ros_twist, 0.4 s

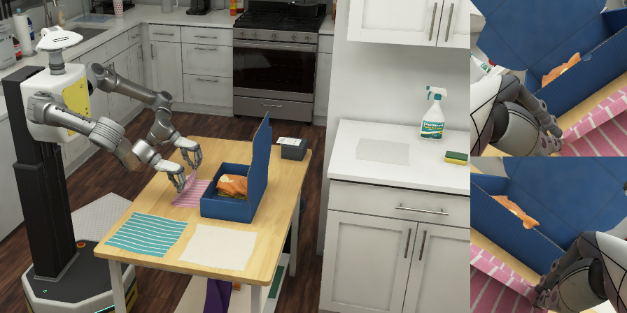R 613 -105 78, 25 -1 -97, 97 -3 25, 0, tips 17 42 136, 25 54 136, 6 49 135, -11 52 132. L 621 100 78, 25 0 -97, -97 3 -25, 0, tips 17 -42 135, 25 -54 135, 6 -52 136, -11 -52 132. Base. Camera 1264 -2031 1245, -19 87 -45, 98 21 0

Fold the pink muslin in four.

right_twist: {linear: {x: 0.054, y: -0.002, z: -0.063}, angular: {x: -0.01, y: -0.19, z: -0.01}}
right_gripper: {position: 0.000}
right_thumb: {thumb_x: 0.000, thumb_y: 0.000, thumb_z: 0.000}
right_index: {index_x: 0.000, index_y: 0.000, index_z: 0.000}
right_middle: {middle_x: 0.000, middle_y: 0.000, middle_z: 0.000}
right_ring: {ring_x: 0.000, ring_y: 0.000, ring_z: 0.000}
left_twist: {linear: {x: 0.053, y: -0.002, z: -0.061}, angular: {x: -0.02, y: -0.17, z: 0.00}}
left_gripper: {position: 0.000}
left_thumb: {thumb_x: 0.000, thumb_y: 0.000, thumb_z: 0.000}
left_index: {index_x: 0.000, index_y: 0.000, index_z: 0.000}
left_middle: {middle_x: 0.000, middle_y: 0.000, middle_z: 0.000}
left_ring: {ring_x: 0.000, ring_y: 0.000, ring_z: 0.000}
cmd_vel: {linear: {x: 0.000, y: 0.000}, angular: {z: 0.000}}
